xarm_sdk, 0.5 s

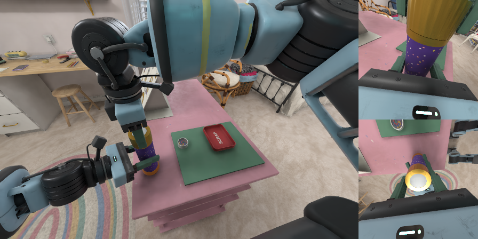R 476 26 186, 0 -1 -100, -99 -13 0, 57. L 482 10 92, 33 -91 -25, -94 -33 -2, 55. Base. Head -15 42. Camera 242 -22 434, 72 -19 -67, -26 -97 0
right.set_servo_cartesian([476.3, 25.9, 186.2, 180.0, -0.4, -82.3])
right.set_gripper_position(443)
left.set_servo_cartesian([481.7, 10.2, 91.6, -175.8, -75.6, -74.6])
left.set_gripper_position(422)
base.move(0.0, 0.0, 0.0)
head.move(-15.0, 42.1)

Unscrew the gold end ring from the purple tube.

right.set_servo_cartesian([476.5, 25.9, 186.2, 180.1, -0.4, -40.3])
right.set_gripper_position(369)
left.set_servo_cartesian([481.7, 10.2, 91.5, -176.0, -75.7, -74.4])
left.set_gripper_position(347)
base.move(0.0, -0.1, 0.0)
